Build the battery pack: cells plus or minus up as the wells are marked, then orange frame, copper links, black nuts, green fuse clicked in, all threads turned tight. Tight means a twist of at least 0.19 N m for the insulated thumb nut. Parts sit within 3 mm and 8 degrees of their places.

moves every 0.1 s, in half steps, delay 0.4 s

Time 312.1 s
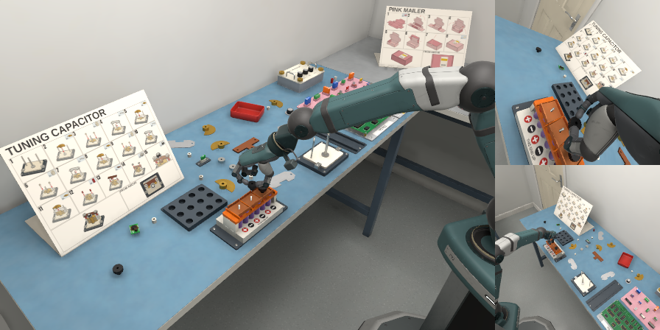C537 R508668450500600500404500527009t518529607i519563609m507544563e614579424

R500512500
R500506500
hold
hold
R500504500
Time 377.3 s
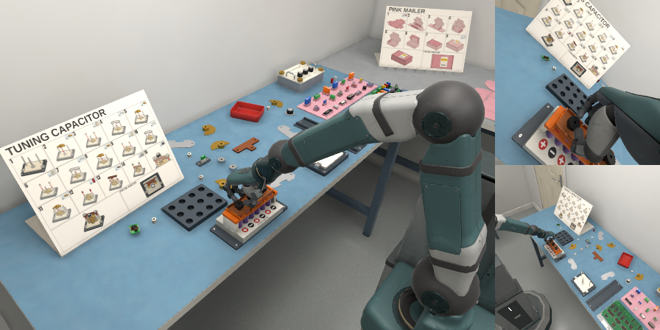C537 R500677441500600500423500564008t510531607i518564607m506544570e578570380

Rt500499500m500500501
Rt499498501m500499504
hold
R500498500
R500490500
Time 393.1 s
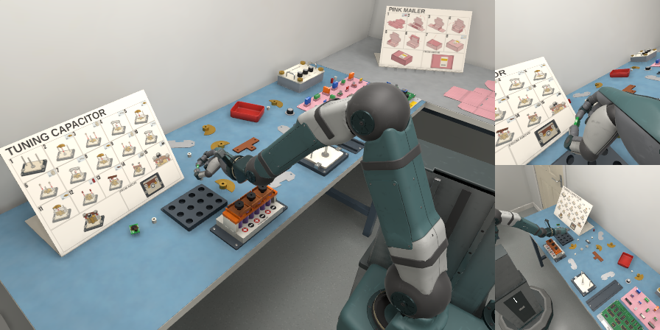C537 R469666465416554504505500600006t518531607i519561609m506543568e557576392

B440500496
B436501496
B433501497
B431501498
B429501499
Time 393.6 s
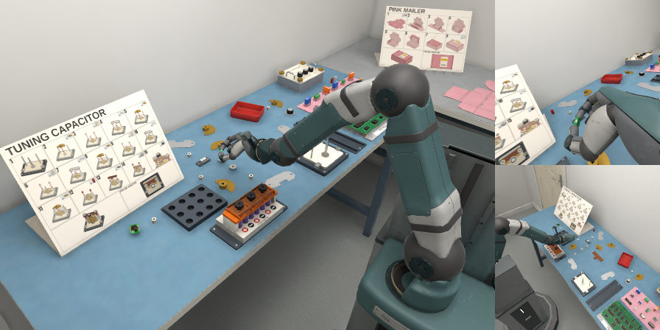C537 R485666486416554504505500600006t518531607i519561609m506543568e573576413

B428501500
B428500501
B428500501
B427501500
B428501499
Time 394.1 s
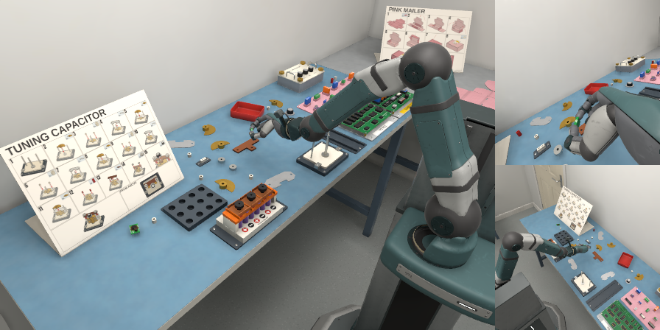C537 R508666517416554505505500600006t518531607i519561609m506543568e595576443

B430500501
B433500502
B435500501
B438500501
B442500501
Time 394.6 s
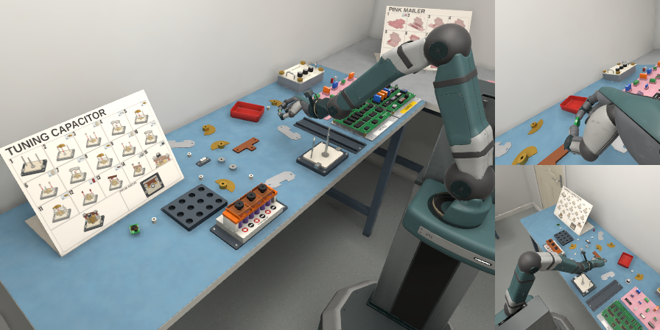C537 R532666549416554505506500600006t518531607i519561609m506543568e619576474

B446500500
B450500500
B455500500
B461500500
B467500500
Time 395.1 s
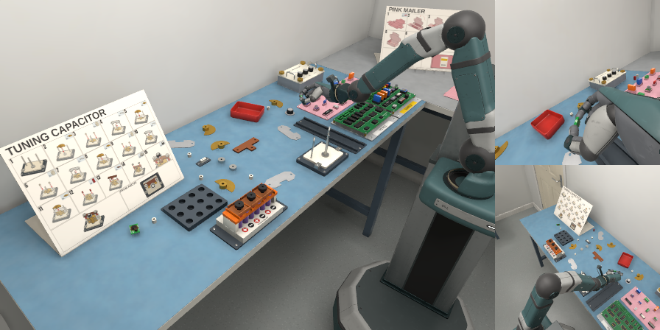C537 R553666576416554504505500600006t518531607i519561609m506543568e640576502

B473500500
B478500500
B484500500
B491500500
hold
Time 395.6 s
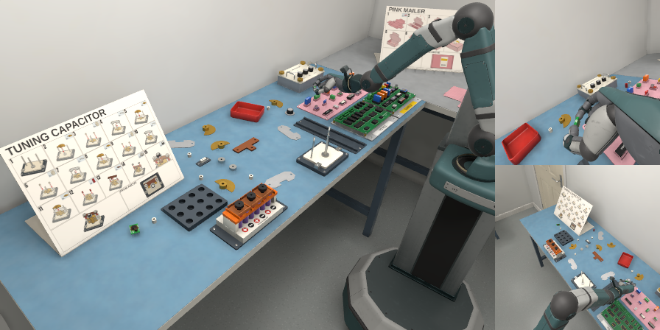C537 R567666595416554504505500600006t518531607i519561609m506543568e654576521

hold
hold
hold
R494500489500498500500
R483502474500494500500
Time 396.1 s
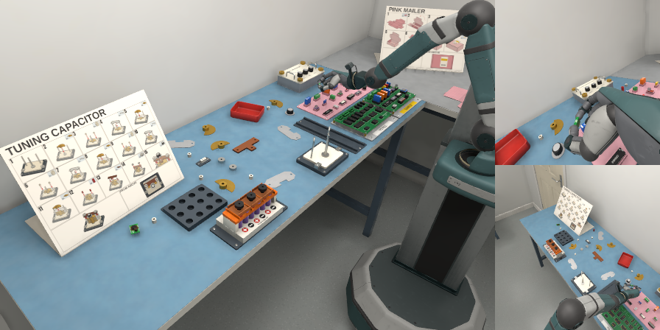C537 R572666601416554504505500600006t518531607i519561609m506543568e659576527

R471504455500490500500
R458504438500486500500
R449504422500482500500
R443504412500480500500
R440506409500480500500
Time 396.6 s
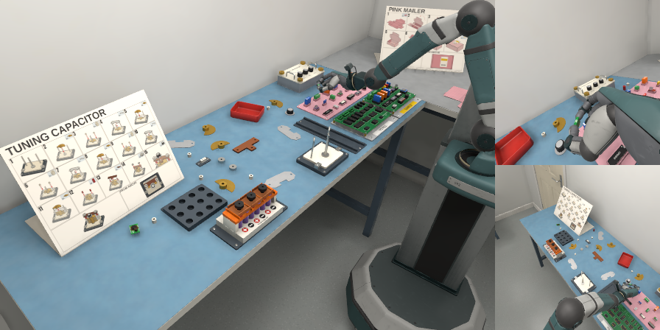C537 R570666598416554503503500600006t518531607i519561609m506543568e658576526

R440506407500480500500
R440506407500480500500
R440506407500480500500
R440506407500480500500
R440506407500480500500
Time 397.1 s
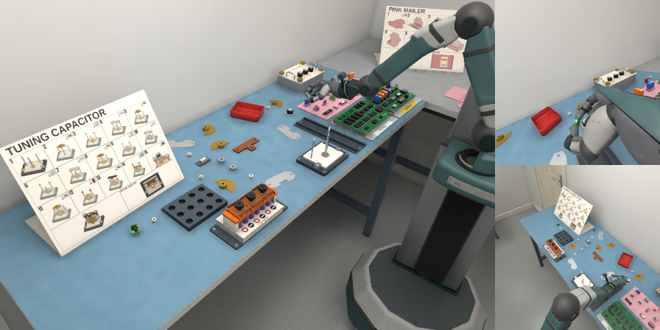C537 R556668577417555489487500599006t518531607i519561609m506543568e654576521

R440506407500480500500
R441506405500480500500
R441504405500480500500
R442506406500482500500
R442506408498482500500
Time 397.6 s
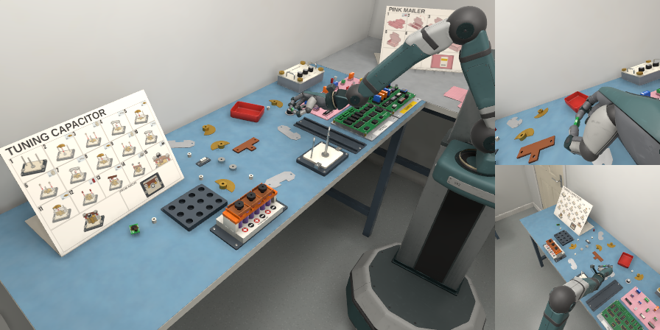C537 R540669552421555474469500595006t518531607i519561609m506543568e647578516

R442506408500482500500
R448504407500482500500
R461504406500484500500
R484502404500484500500
R504500405500484502500
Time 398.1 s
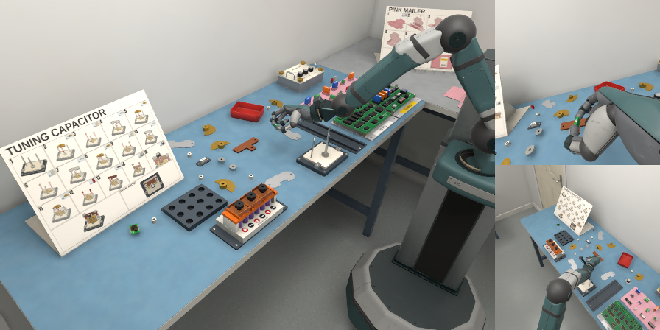C537 R526671530426555461454500589006t518531607i519561609m506543568e639582510

R525500403500484502500
R539500404500484500500
R545502405500484500500
R542506407500484500500
R535518422500486498500
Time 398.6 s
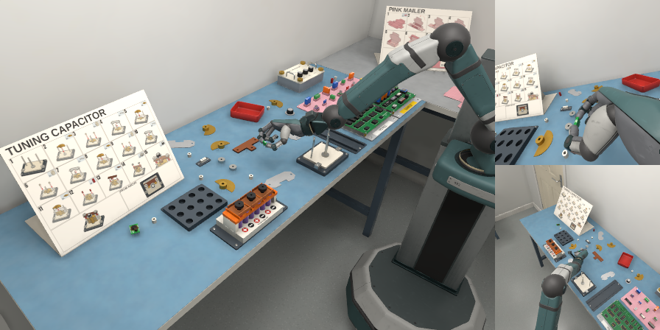C537 R517672502434555449439500579006t518531607i519561609m506543568e634585502

R527532440500490500500
R516546465498494500500
R506552483
R502544492500498500500
R501528494
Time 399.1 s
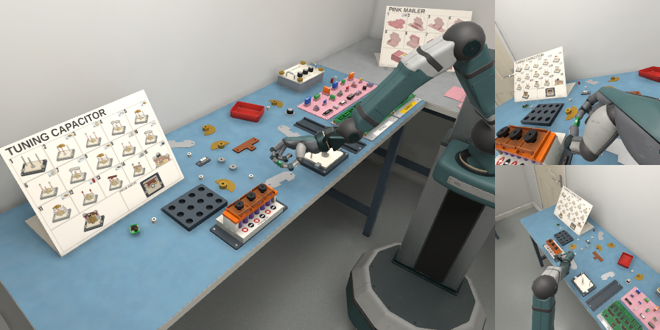C537 R528674478442555440428500570006t518531607i519561609m506543568e638582495

R500514498
hold
hold
hold
hold
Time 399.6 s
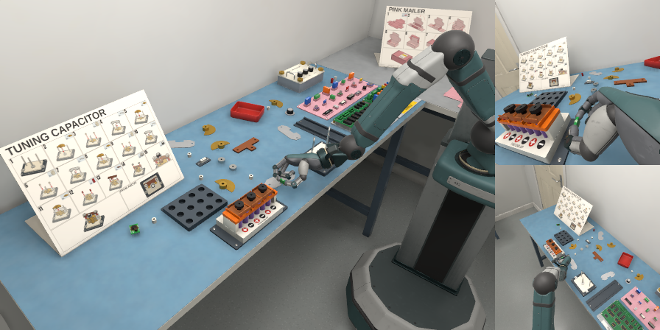C537 R530685473444555438426500567006t518531607i519561609m506543568e632587492

hold
hold
R500500502
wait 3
R500506502498502502500
R500512502495502503500
R502516502495502505500
R502516500495502505500
hold
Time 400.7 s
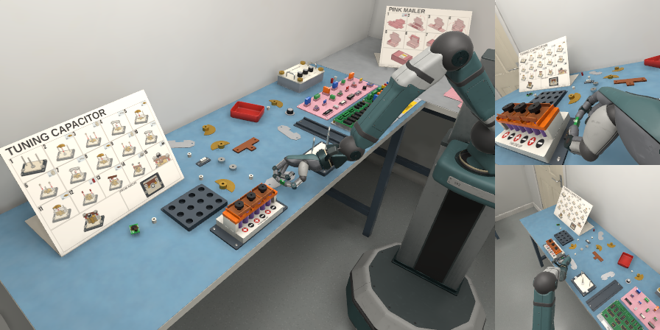C537 R530686473444555438426500567006t518531607i519561609m506543568e631587492

hold
R500500500500500502500
hold
hold
R493498492
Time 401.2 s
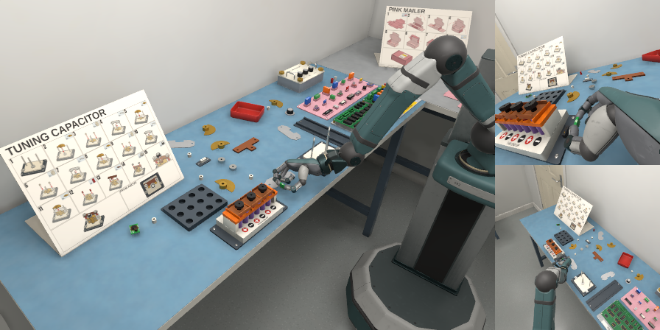C537 R530689473441551437427500569006t518531607i519561609m506543568e628590492

R486498487500498500500
R478498479498498500500
R473498474498496502500
R478504477
R484510486
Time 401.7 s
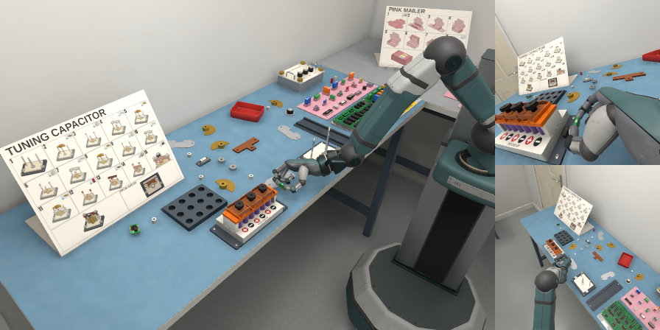C537 R529689473441550437427500568006t518531607i519561609m506543568e628590492

R491510494
R498508500
R500502498500500502500
hold
hold
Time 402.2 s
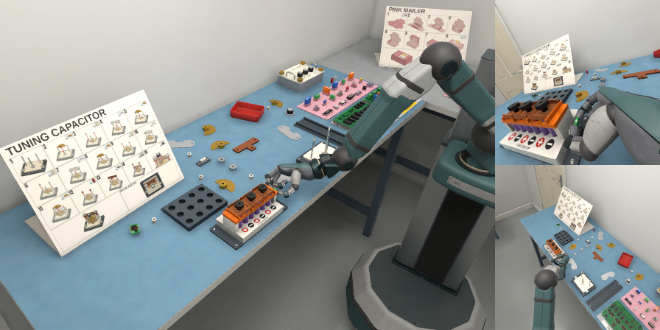C537 R524690468442549435425500567006t518531607i519561609m506543568e625593490

hold
R500502502
R502506502
R502506500
R500506500
R500506500
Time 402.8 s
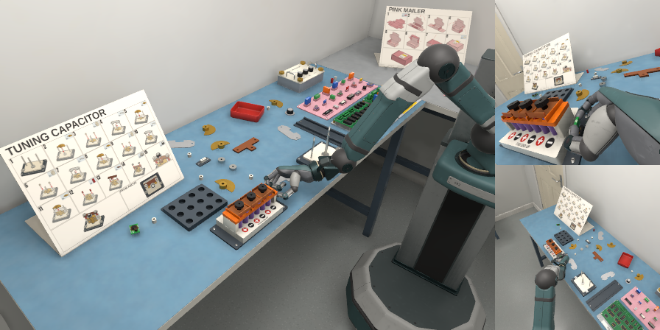C537 R523691467442549435425500566006t518531607i519561609m506543568e624594490

R500506500
R500506500
R500504502
hold
hold
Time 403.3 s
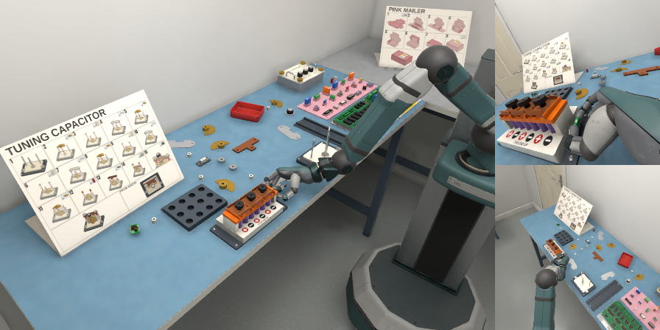C537 R524692467442549435425500567006t518531607i519561609m506543568e623595490

hold
Rt499501499
Rt500501500i500499500
Rt500499500i500501500
Rt500497500i500503500
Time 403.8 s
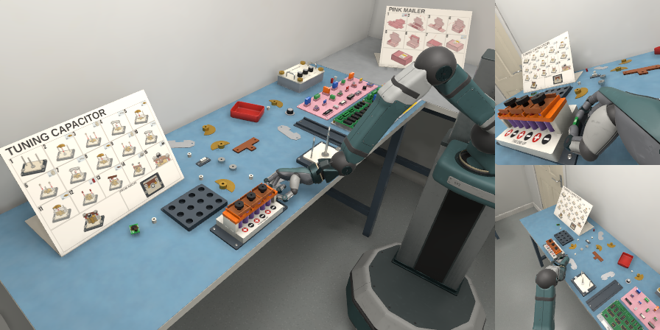C537 R524693467442549435425500567006t519531607i518561609m506543568e623596490

Rt500495499i500505499
Rt499492501i499508499m500500503
Rt498497499i499506499m500500504
R500500498i499503499m500500504
Rt499502499m500500503
hold
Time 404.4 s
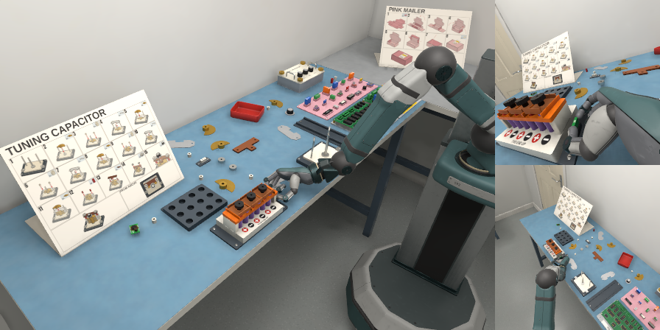C537 R524693468442549435426500567011t519528607i518564609m506543568e623596490

hold
R500494500
R502488502
R507476508
R512468511500502500500
R514468513
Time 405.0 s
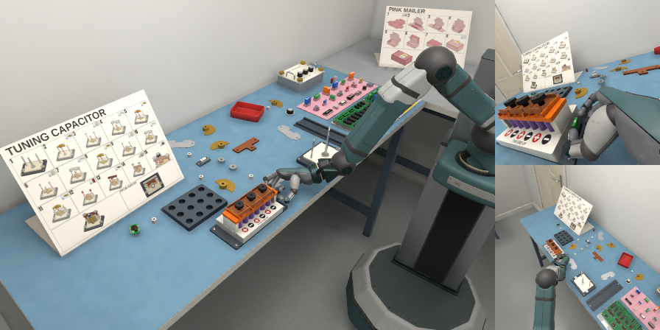C537 R524693467442549435425500567016t517525607i517569607m506543574e623596490

R510474512500502498500
R505486507
hold
hold
hold
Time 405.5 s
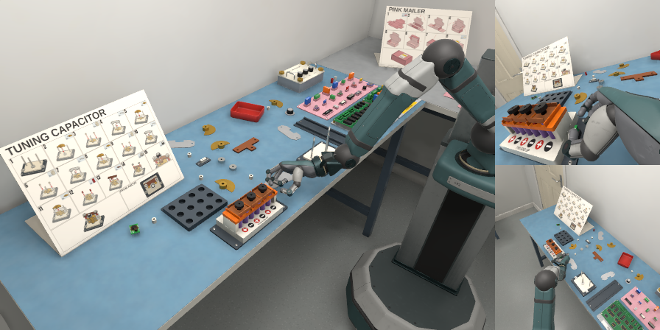C537 R526687469441548436426499567016t517525607i517569607m506543574e627591491

hold
Rt504502501i499503502m500500502
Rt525515503i499520509m499503518
Rt543533496i501549506m498528545
Rt544550482i507559494m498579544
Rt523558469i510551481m499599514
Rt495551469i509528483m500582482
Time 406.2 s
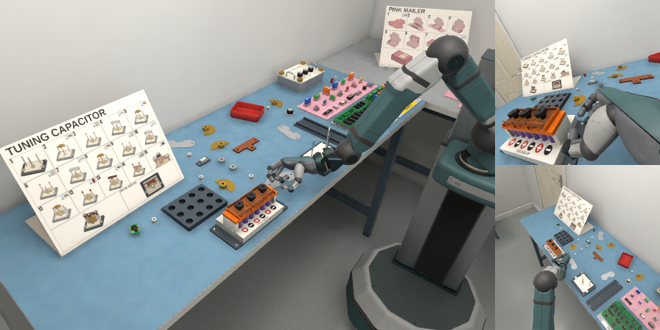C537 R526685470441549436426500568016t520526607i517571609m506543575e629589491

Rt488531479i505512490
Rt490513491i500499501m500512489
Rt498495503i494477519m500480514
Rt495478512i490445529m499431520
Rt485464513i493419522m501401489
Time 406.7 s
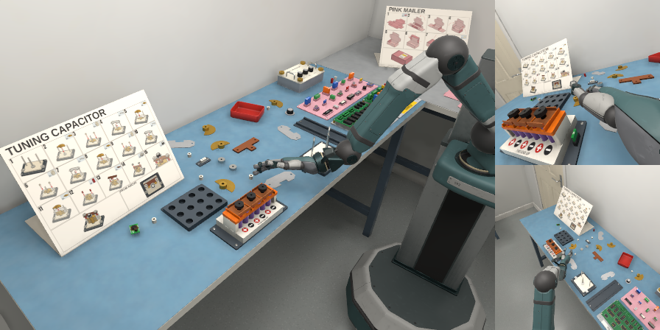C537 R526685470441549436426500568032t564596579i526641599m504646609e629589491

Rt471455504i497428507m502419459
Rt471464495i500457498m502460456
Rt479475496i501485497m501491477
Rt491490497i500498500
Rt496497498i501496499m501500494
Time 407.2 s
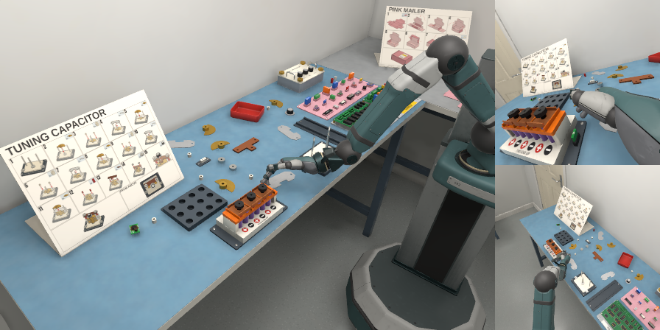C537 R526685470441549436426500568000t548577587i516576629m504564613e629589491

R500504498t499499498
R499510496t498498499
R497514495t499499499
R497514495t499499498
R498514498t499500498
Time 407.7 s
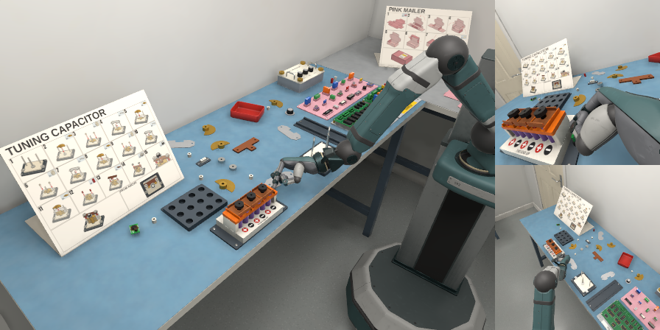C537 R526685470441549436426500568000t523546583i517550625m506544576e629589491

R498514500500500500500
R498512500
R500512500500500500500
R502516500
R502516500i499501500
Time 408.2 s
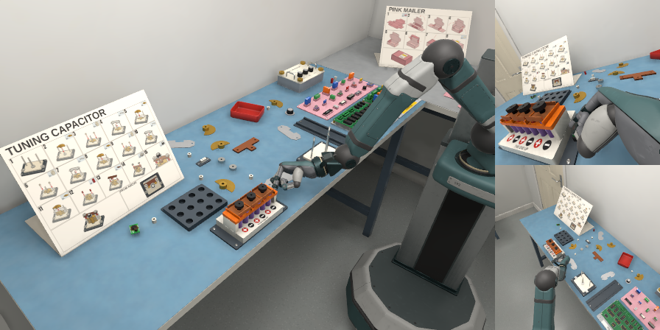C537 R526689469441549436426500567000t521544581i518548625m507544574e627592491

R502516500
hold
hold
hold
R505508503i498503501
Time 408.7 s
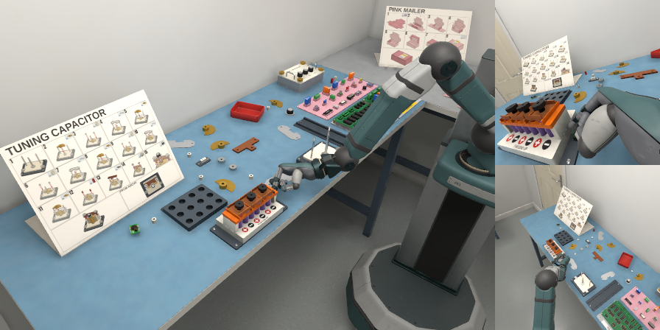C537 R525689469441548435426499567000t521544580i518546624m507544574e625593490

R509500504503500495500
R520482510506500493500i498504501
R533466519510498490500
R542450523517496485500i499501500
R548446523523492480500i500501500
R553446522525490479500i500501500
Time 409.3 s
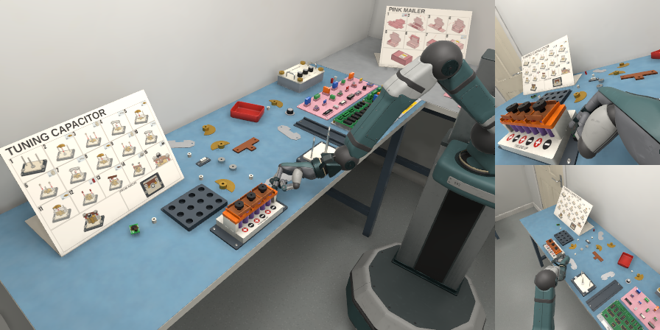C537 R526689469442550436426500567000t521544580i517548625m507544574e626592491

R555446522525488479500
R551450521525488481500i500502501
R545456520522488482500i500502501
R532468515517490487500
R521480509510492492500
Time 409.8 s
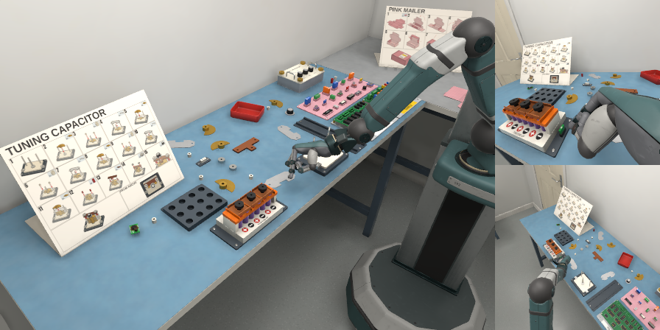C537 R539676476454569444422499563000t521544580i518546624m507544574e643579494

R509490504505496495500
hold
R498500500
hold
hold
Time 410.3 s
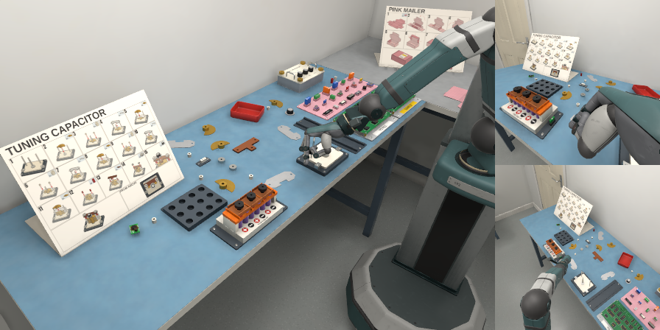C537 R549668480468582452417500555000t521544580i518548625m507544574e659571496

hold
Rt500500502i499503501m500500501
Rt499498518i498517504m499501512
Rt497481538i500536504m498509532
Rt495458541i502546501m498537547
Rt496448525i504540496m498559537
Rt498463507i504526495m499552518
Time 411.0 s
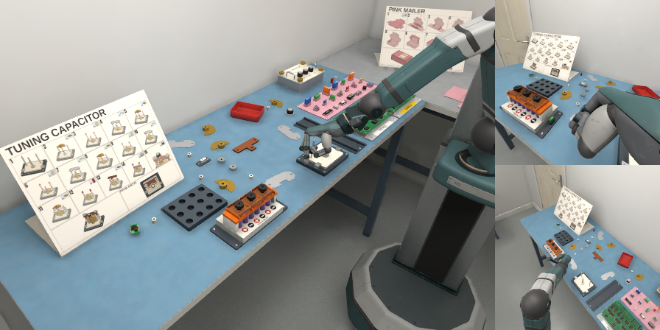C537 R549668480468582452417500555000t521544581i517548625m507544574e659571496

Rt499481498m500526502
Rt499492498m500511499
hold
hold
hold
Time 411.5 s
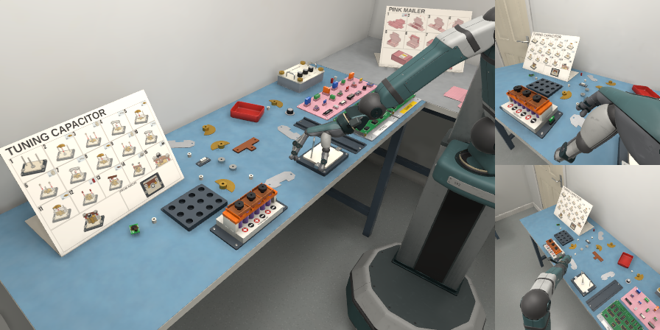C537 R549668480468582452417500555076t516500626i519596627m504588625e659571496

hold
hold
hold
hold
hold
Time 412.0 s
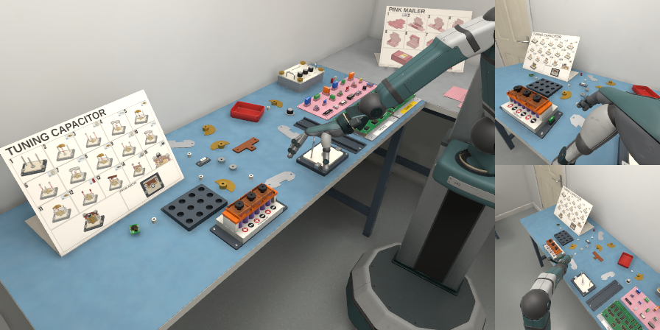C537 R549668480468582452417500555096t515488623i521602625m504606625e659571496

hold
hold
hold
hold
hold
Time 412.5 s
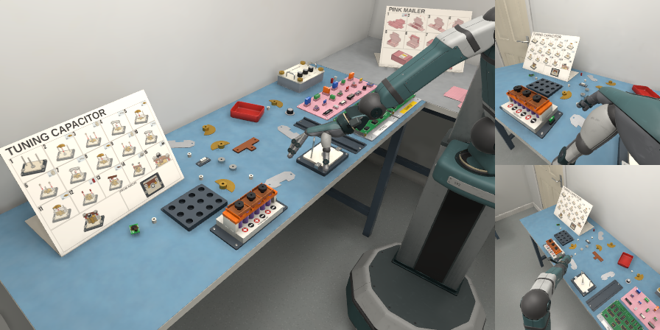C537 R549668480468582452417500555096t515488623i521602625m504607625e659571496

done
